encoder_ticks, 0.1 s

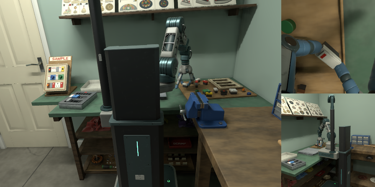R joints 66 -41 26 111 2 39 -71, 476 -323 66, 5 -5 -100, 71 70 0, 38, tips 0 -28 156, 112 0 148, 0 29 156, -112 0 148. Torso joints 579. Base. Camera -894 -99 539, 92 10 -37, 8 -100 -6
2793,1587,2344,3308,2071,2497,1239,38,0,-28,156,112,0,148,0,29,156,-112,0,148,579,0,0,2048

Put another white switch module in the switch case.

2782,1570,2273,3322,2072,2553,1224,23,0,-3,143,105,0,152,0,-10,134,-105,0,152,579,0,0,2048
